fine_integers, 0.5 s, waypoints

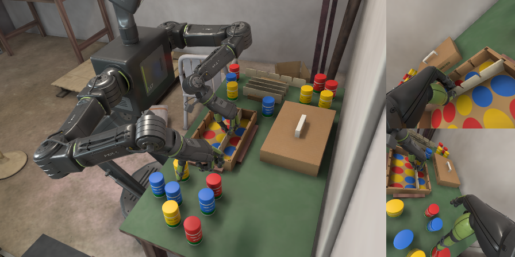R 451 -361 181, 0 0 -100, 65 76 0, 96, tips 15 -12 123, 24 105 124, 6 106 125, -10 40 67, -22 39 60. L 412 -42 49, 11 6 -99, -99 -6 -11, 0, tips 15 -40 124, 24 -52 126, 7 -54 125, -10 -43 56, -22 -42 51. Base. Camera 750 -857 821, -39 65 -65, 89 44 -10
45144,-36147,18144,10829,29488,2,9600,1507,-1228,12299,2370,10538,12434,607,10630,12534,-1018,3979,6657,-2162,3885,6017,41177,-4153,4917,-22015,20704,-552,0,1524,-4043,12397,2377,-5237,12573,671,-5370,12456,-988,-4274,5581,-2187,-4171,5098,0,0,0

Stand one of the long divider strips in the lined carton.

45140,-36137,18160,10829,29486,-17,9600,1492,-1200,12307,2312,10562,12425,593,10631,12533,-1038,3994,6700,-2137,3885,6002,41140,-4171,4095,-22013,20699,-566,0,1877,-5929,11606,2090,-4118,12098,576,-4582,12069,-1019,-4215,5597,-2136,-4134,5097,-3,1,1
